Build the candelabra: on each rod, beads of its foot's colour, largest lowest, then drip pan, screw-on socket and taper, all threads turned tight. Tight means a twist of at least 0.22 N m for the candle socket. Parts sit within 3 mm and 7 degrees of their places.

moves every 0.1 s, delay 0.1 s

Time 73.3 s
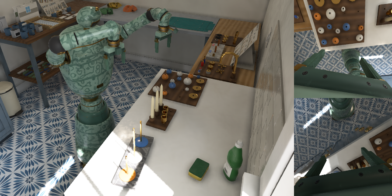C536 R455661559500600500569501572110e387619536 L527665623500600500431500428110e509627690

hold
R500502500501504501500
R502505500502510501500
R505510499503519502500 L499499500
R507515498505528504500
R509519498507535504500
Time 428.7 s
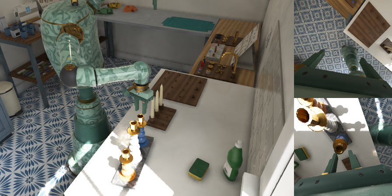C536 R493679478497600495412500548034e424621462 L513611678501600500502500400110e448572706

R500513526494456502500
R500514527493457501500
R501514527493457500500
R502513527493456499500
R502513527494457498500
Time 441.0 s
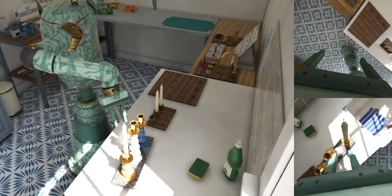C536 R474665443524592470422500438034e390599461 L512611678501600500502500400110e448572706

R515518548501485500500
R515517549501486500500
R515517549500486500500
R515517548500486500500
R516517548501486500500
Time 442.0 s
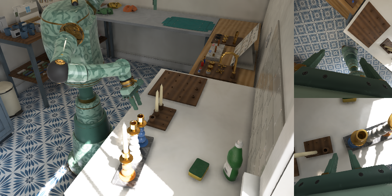C536 R491685496535593486465500406034e415617460 L513611678501600500502500400110e448572706

R514517548501486500500e533522510
R514517548501486500500
R515516547500487500500
R513516544500488500500
R511513538500489499500
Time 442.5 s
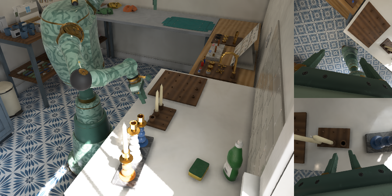C536 R499694522537593496489499401034e434630468 L513611678501600500502500400110e448572706

R507510528501492500500
R505506518501494500500
R502502509
hold
hold
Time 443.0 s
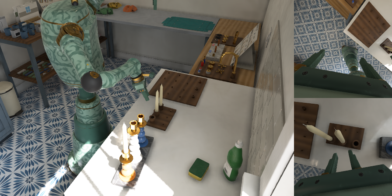C536 R502697531538593500499500400034e439634472 L513611678501600500502500400110e448572706

hold
hold
hold
R499500499
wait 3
R510503499
R521507498
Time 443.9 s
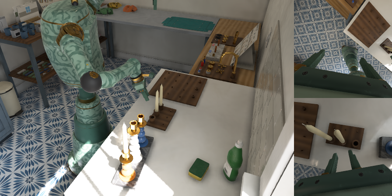C536 R503698530538593500498500400034e440635472 L513611678501600500502500400110e448572706

R526507498
R527505498
R522502499
R515500500
R507500500
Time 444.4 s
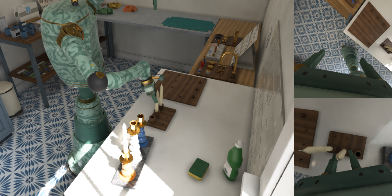C536 R516700530537593500499500400034e446637477 L513611678501600500502500400110e448572706

hold
hold
R499499500500500500478
hold
hold
R500500500
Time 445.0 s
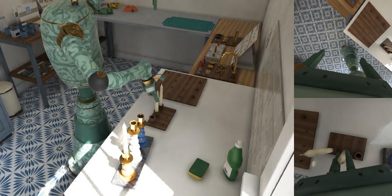C536 R516700529537593500499500400016e446637477 L513611678501600500502500400110e448572706

hold
hold
R500489500
R499477500
R498465497
R497457493500501500500
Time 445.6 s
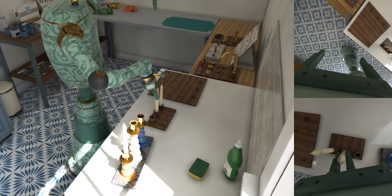C536 R516691529537593500499500400016e446633476 L513611678501600500502500400110e448572706

R492458482500505500500
R487463471500510500500
R484467463500513500500
R481470460499513500500
R481471458499513500500
